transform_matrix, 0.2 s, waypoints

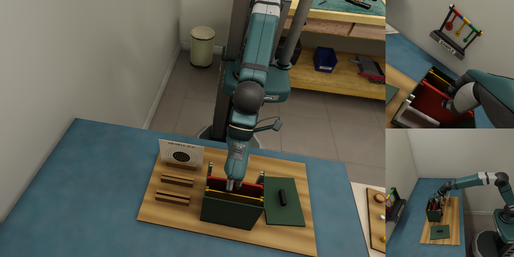R 703 -43 167, 4 5 -100, 99 -17 3, 1, tips 15 38 124, 24 53 126, 6 56 125. Base. Camera 1033 -119 757, -64 -9 -76, -17 99 3
matrix: 0.168 0.985 0.037 0.703 0.984 -0.169 0.053 -0.043 0.059 0.028 -0.998 0.167; gripper: 0.001; thumb: 0.015 0.038 0.124; index: 0.024 0.053 0.126; middle: 0.006 0.056 0.125
base: 0.000 0.000 0.000

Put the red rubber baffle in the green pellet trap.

matrix: 0.168 0.985 0.036 0.703 0.984 -0.170 0.054 -0.041 0.059 0.026 -0.998 0.166; gripper: 0.000; thumb: 0.016 0.044 0.122; index: 0.023 0.049 0.124; middle: 0.006 0.054 0.124
